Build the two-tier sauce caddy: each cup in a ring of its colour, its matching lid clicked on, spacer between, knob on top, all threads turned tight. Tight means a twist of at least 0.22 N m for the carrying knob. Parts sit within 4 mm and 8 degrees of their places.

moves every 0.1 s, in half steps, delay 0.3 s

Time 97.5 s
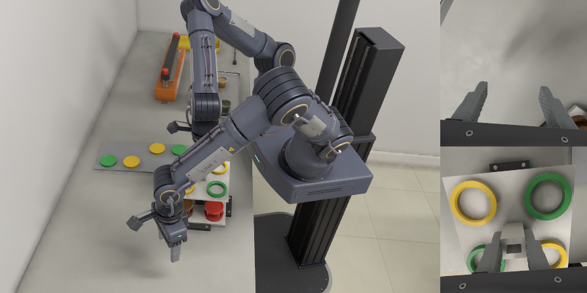C540 R505705457500600500505500600027e498610526 L486718400500600500452500588067e541603409

R501536504
R502530502e489522492
R502520502
hold
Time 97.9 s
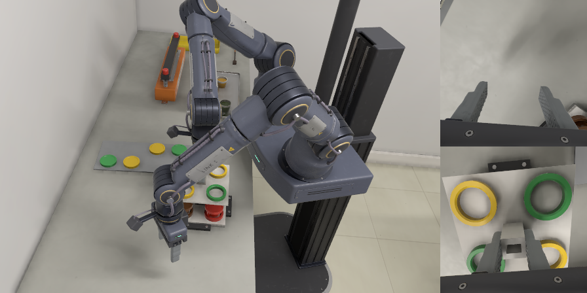C540 R505710457500600500505500600027e497612524 L486718400500600500452500588067e541603409

R502500502
hold
hold
R502500502500500500535
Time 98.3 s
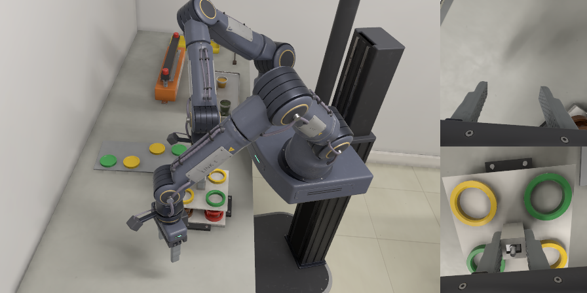C540 R505715457500600500505500600027e496615523 L486718400500600500452500588067e541603409

hold
hold
hold
hold
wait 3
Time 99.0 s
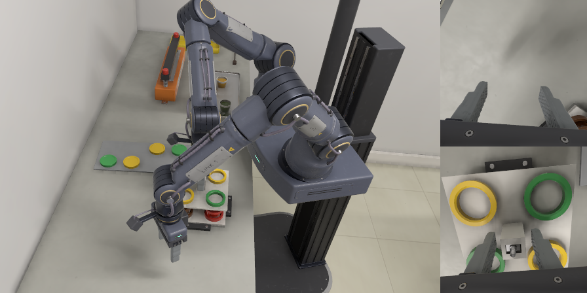C540 R505715457500600500505500600052e496615523 L486718400500600500452500588067e541604409

R501488504
R501466504
R501446516
R501430541
R502440571
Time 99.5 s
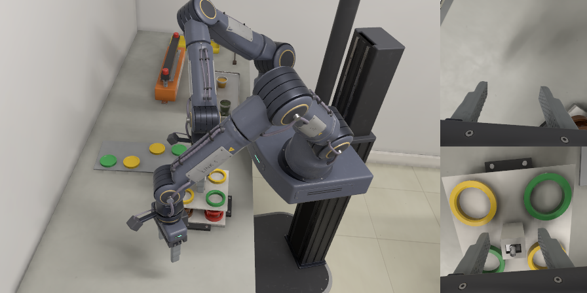C540 R505714457500600500505500600062e496614523 L486718400500600500452500588067e541603409

R501470598e505462588
R501500610e502474590
R500510614e509476589
R502512614e517476586
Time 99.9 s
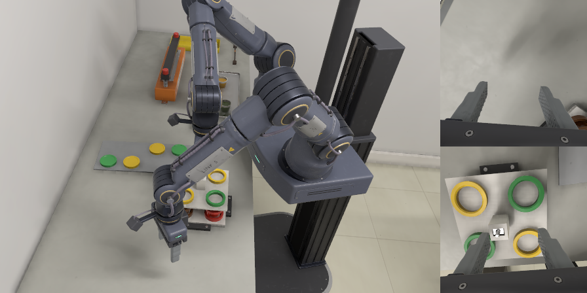C540 R505702465500600500505500600062e499605534 L486718400500600500452500588067e541603409

R502514616e523478587
R502514616e528480584
R502514616
R502512616
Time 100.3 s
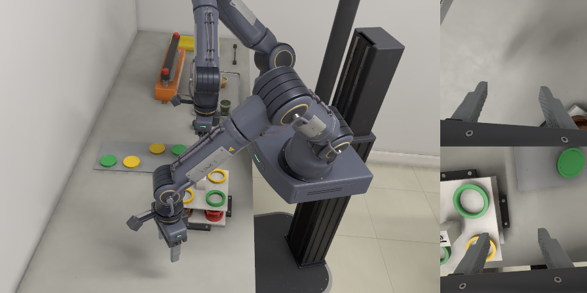C540 R505703488500600500505500600062e501600553 L486718400500600500452500588067e541604409

R502514614
R501514612500498500500
R501512610e556486565
R502512614e563486560
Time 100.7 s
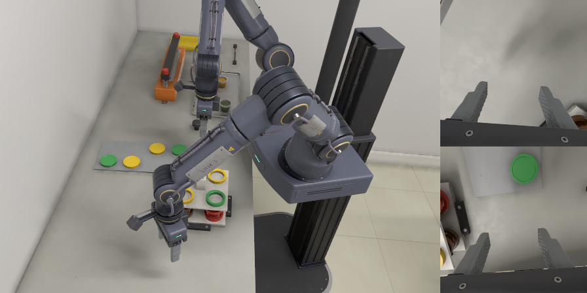C540 R505706512500600500505500600062e509595570 L486718400500600500452500588067e541603409

R502514616e565486548
R500514614e562488537
R501512612
R503512612
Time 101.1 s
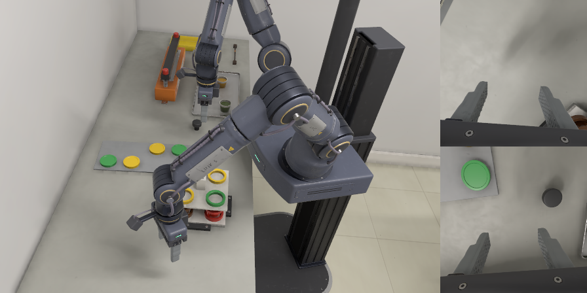C540 R505709536500600499504501600062e522591585 L486718400500600500452500588067e541603409

R503512612
R500512614502498500500
R500512614
R503512612
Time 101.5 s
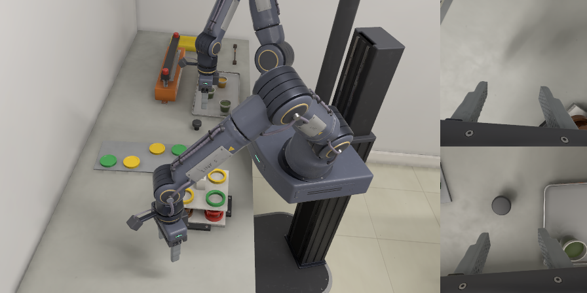C540 R505712560501600499504501600062e535588591 L486718400500600500452500588067e541604409

R503512612
R501512612e514516533
R501514612e513522539
R503514612
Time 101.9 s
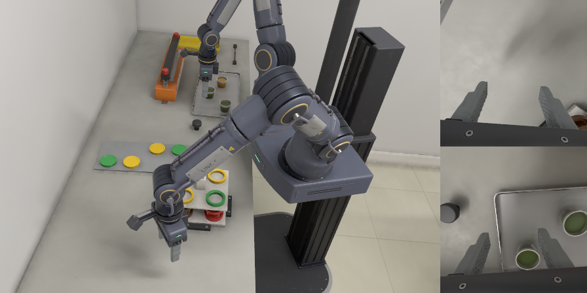C540 R505715584501600499503501600062e541588595 L486718400500600500452500588067e541604409

R503512612502498500500
R501512612
R501512610
R503512612
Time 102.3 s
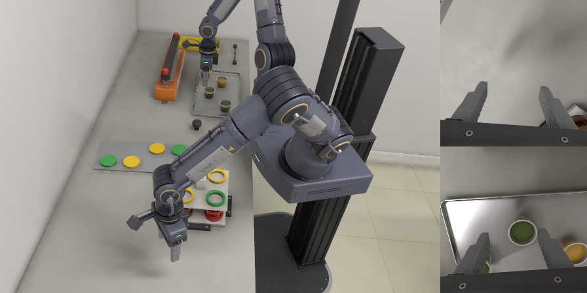C540 R505719608501600499503501600062e544592603 L486718400500600500452500588067e540604409

R503512608e514544547
R503512596
R501508573
R501504541
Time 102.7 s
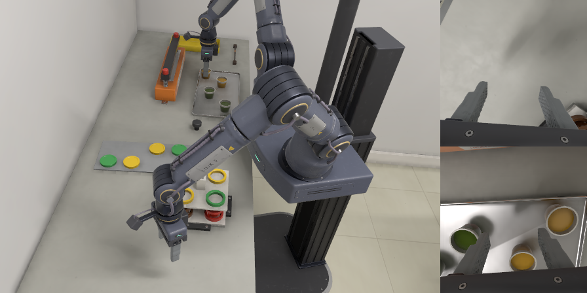C540 R505721632501600500502500600062e546600611 L486718400500600500452500588067e541604409

R501500516
hold
hold
hold
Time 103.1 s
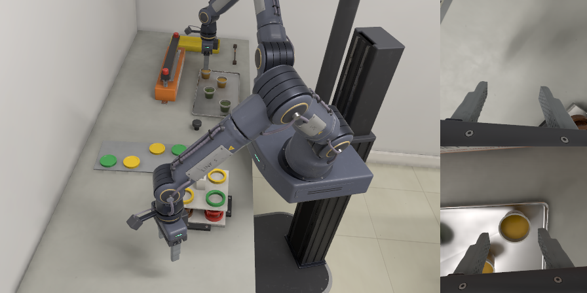C540 R505724648501600500502500600062e548607618 L486718400500600500452500588067e540604409

hold
hold
R503498496
hold
hold
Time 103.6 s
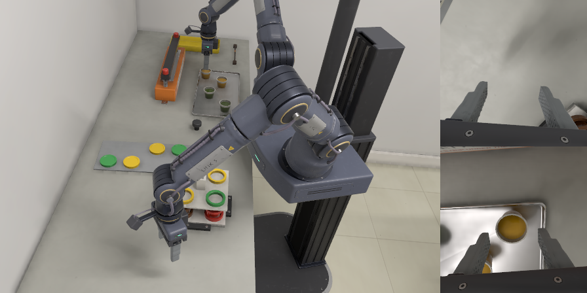C540 R505724649501600500502500600062e548607618 L486718400500600500452500588067e540604409

hold
R500518498500498502500
R501538496
R503546496
R500540498
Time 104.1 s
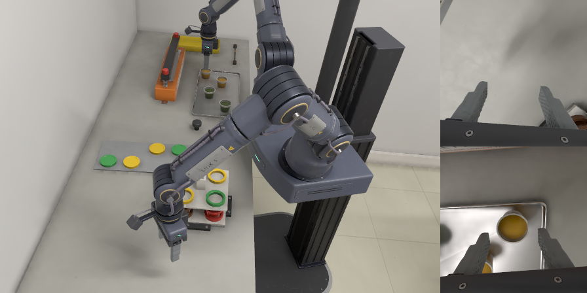C540 R505724648501600500502500600062e548607618 L486718400500600500452500588067e540604409

R500522498
hold
hold
R502498498500500500483
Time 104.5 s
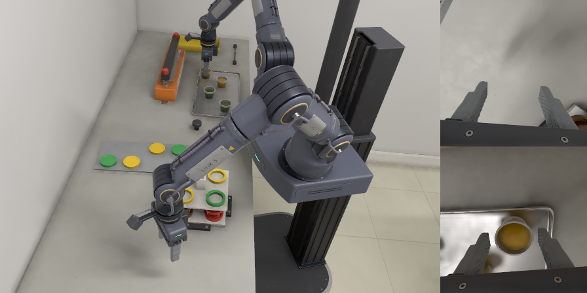C540 R505732648500600500502500600062e546612622 L486718400500600500452500588067e540604409

hold
hold
hold
hold
hold
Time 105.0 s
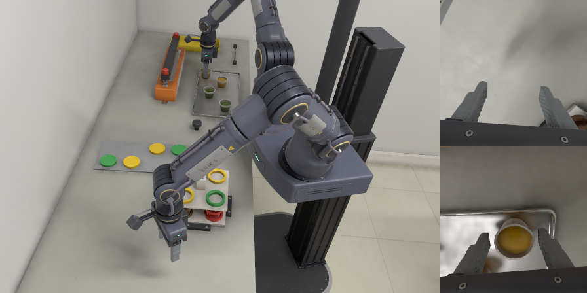C540 R505733648500600500501500600057e545612622 L486718400500600500452500588067e540604409

R502494500
R502478500
R502454500
R502424498
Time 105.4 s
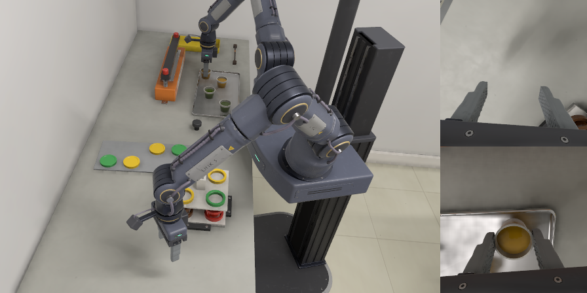C540 R505733648500600500501500600047e545612622 L486718400500600500452500588067e540604409

R503402494
R501394482
R500398465
R499418437
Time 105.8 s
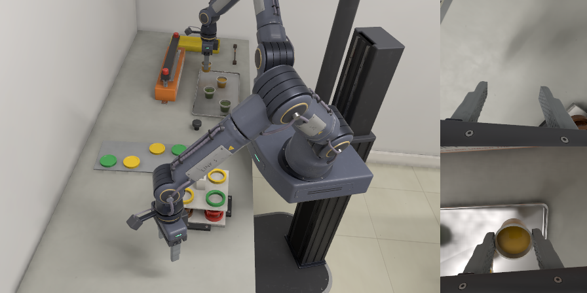C540 R505722648500600500501500600047e548607618 L486718400500600500452500588067e540604409

R497440414
R498466398e510458441
R496486394
R496496394
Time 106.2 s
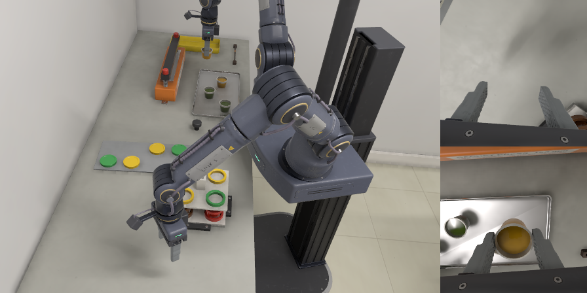C540 R504702638500600500501500600047e551593605 L486718400500600500452500588067e540604409

R495498391
R497498390
R497498390
R497498392
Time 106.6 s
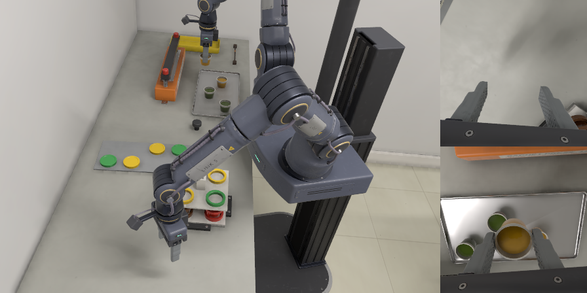C540 R503699616500600500502500600047e552585593 L486718400500600500452500588067e541604409

R495500389
R495500389
R495498391
R497498392
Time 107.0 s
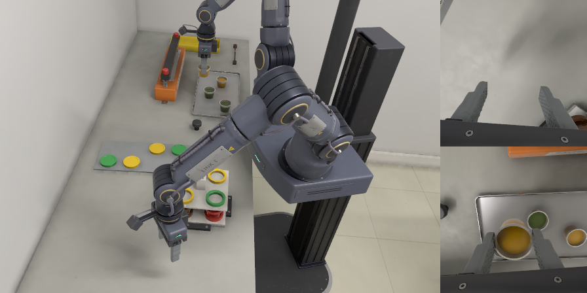C540 R502699592500600501502499600047e553581586 L486718400500600500452500588067e541604409

R497498392
R495500391e451526536
R495500391e433532537
R495500391e417534524
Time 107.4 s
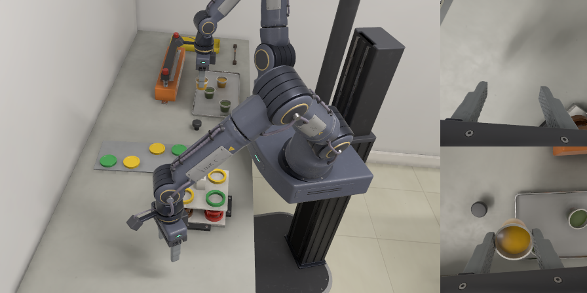C540 R501699569500600501501499600047e551582586 L486718400500600500452500588067e541604409

R495498391e408536506
R496498388e400538488
R497498390e402536470
R497498390e403534452
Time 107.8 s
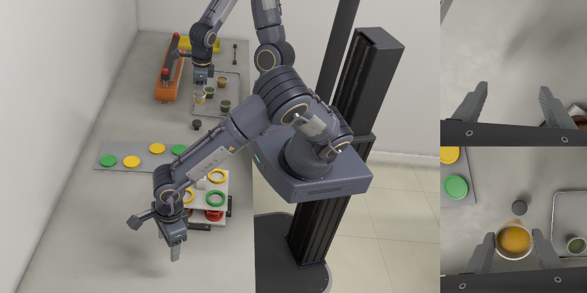C540 R499699545500600501501499600047e537588592 L486718400500600500452500588067e541604409

R495498389e411532440
R496498394e423530430
R497498392e431530421
R497498392e440530416
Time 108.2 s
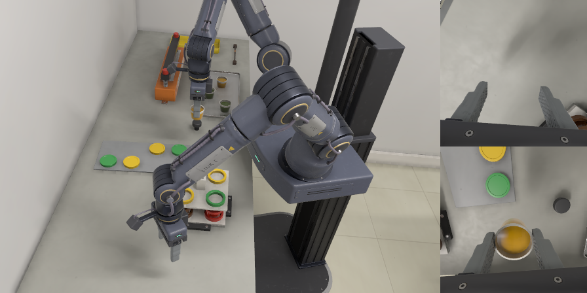C540 R498699522500600501501499600047e516596586 L486718400500600500452500588067e541604409

R497498392e448530414
R495498391e457530409
R495498389e468528407
R497498390e474532406
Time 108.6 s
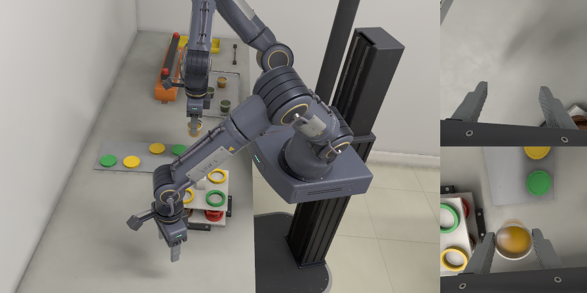C540 R497699499500600501502499600047e501602569 L486718400500600500452500588067e541604409

R496498394
R495498391
R496500394
R496504394e500540409
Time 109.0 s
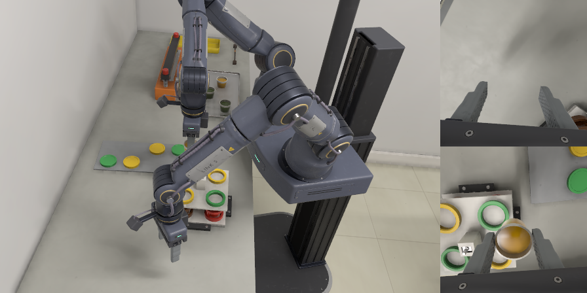C540 R496699475500600501502499600047e494608549 L486718400500600500452500588067e541603409

R497510404e503544415
R497524438
R499532471498498502500
R499522494
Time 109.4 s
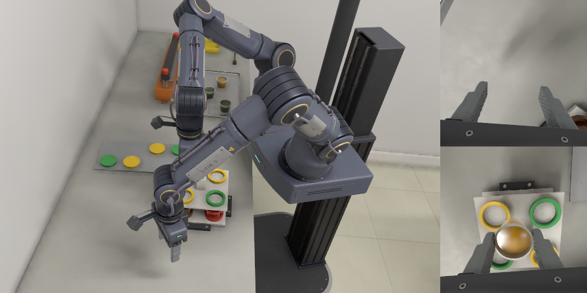C540 R494700452500600501502499600047e493616528 L486718400500600500452500588067e541603409

hold
hold
hold
hold
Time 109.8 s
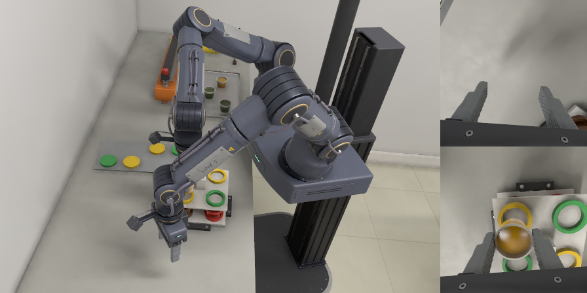C540 R494705445499600500501500600047e493622520 L486718400500600500452500588067e541603409

hold
R501498506
hold
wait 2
R499518504500502500500
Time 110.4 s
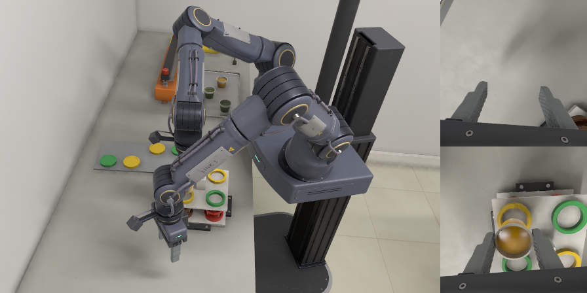C540 R494705446499600500501500600047e493621520 L486718400500600500452500588067e541603409

R495538503
R495546503
R498536502
R500520502
